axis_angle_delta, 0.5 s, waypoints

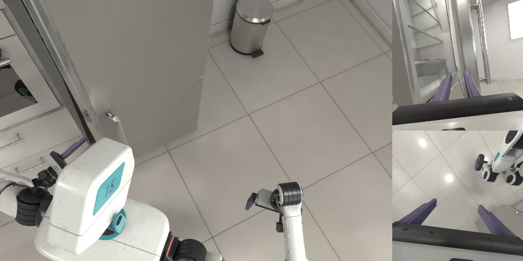R 295 -450 930, 0 0 -100, 0 100 0, 128. L 367 275 825, 86 -47 17, -48 -88 0, 35. Camera -39 -234 2162, 41 8 -91, 31 -95 5

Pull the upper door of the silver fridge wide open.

right position: 0.0 0.0 0.0
left position: 1.9 1.6 0.0; rotation: -0.20 0.00 -0.98 1.3
